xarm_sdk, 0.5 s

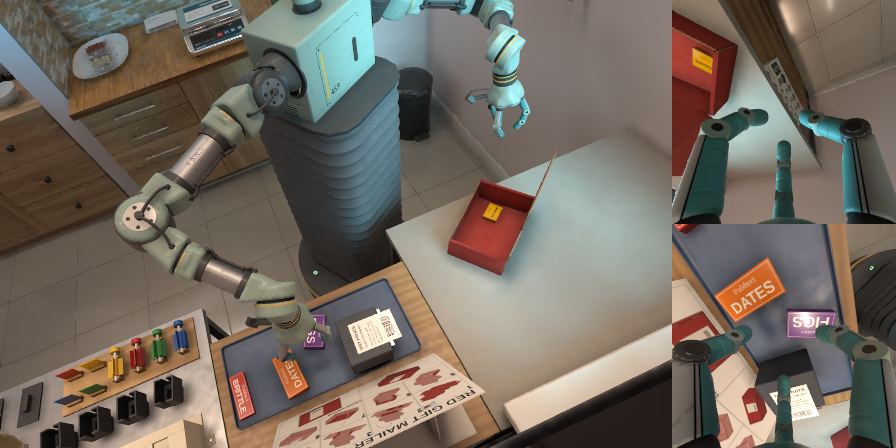R 318 -538 903, 0 0 -100, -10 100 0, 81, tips 0 -49 146, 42 24 147, -42 24 147. L 444 276 956, 21 0 -98, -86 48 -18, 42, tips 0 29 146, 25 -15 147, -25 -15 147. Base. Camera 672 -642 1802, -44 37 -82, 79 59 -16
right.set_servo_cartesian([318.3, -537.7, 902.8, 179.9, -0.2, -174.5])
right.set_gripper_position(484)
right.move_thumb(0.0, -48.6, 146.3)
right.move_index(41.9, 24.2, 146.7)
right.move_middle(-41.9, 24.1, 146.6)
left.set_servo_cartesian([443.8, 276.3, 956.3, -169.5, 5.6, -118.5])
left.set_gripper_position(249)
left.move_thumb(0.0, 28.6, 146.4)
left.move_index(24.9, -14.7, 146.5)
left.move_middle(-25.0, -14.5, 146.9)
base.move(0.0, 0.0, 0.0)

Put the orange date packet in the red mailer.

right.set_servo_cartesian([286.0, -609.5, 902.0, 180.2, 0.0, -174.4])
right.set_gripper_position(500)
right.move_thumb(0.0, -49.9, 146.3)
right.move_index(43.3, 24.8, 146.7)
right.move_middle(-43.2, 24.7, 146.6)
left.set_servo_cartesian([444.0, 276.2, 956.3, -169.5, 5.6, -118.5])
left.set_gripper_position(250)
left.move_thumb(0.0, 28.8, 146.4)
left.move_index(24.8, -14.7, 146.6)
left.move_middle(-25.0, -13.8, 146.1)
base.move(0.1, 0.0, 0.0)
